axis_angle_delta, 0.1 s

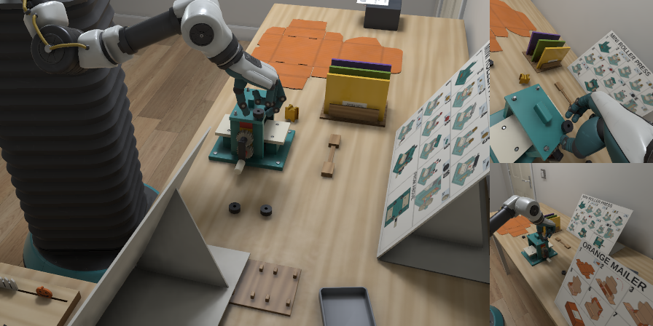R 539 -412 138, -1 0 -100, 99 12 -1, 30, tips 15 24 124, 24 69 126, 6 70 125, -10 40 66, -21 39 59. Base. Camera 521 -1348 720, -1 79 -61, 100 0 -1

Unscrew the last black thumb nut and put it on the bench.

position: 0.1 0.0 -0.1; rotation: 0.00 0.00 -1.00 26.5; gripper: 3.1; thumb: 0.0 0.0 0.0; index: 0.0 0.0 0.0; middle: 0.0 0.0 0.0; ring: 0.0 0.0 0.0; little: 0.0 0.0 0.0
base: 0.0 0.0 0.0
